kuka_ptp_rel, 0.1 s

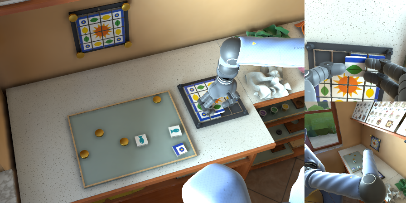R joints 122 50 -124 118 -72 14 64, 666 -317 51, 0 1 -100, -1 100 1, 36, tips 0 -30 159, 15 28 160, -15 28 160. Torso joints 552. Base. Camera -117 233 1358, 55 -19 -81, -31 -95 1

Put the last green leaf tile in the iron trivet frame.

PTP_REL {A1 -0.07, A2 0.77, A3 -0.28, A4 -0.30, A5 -0.17, A6 -0.30, A7 -1.06}
GRIP(21.1)
SET_base({forward 0.0, left 0.0, turn_left 0.05})
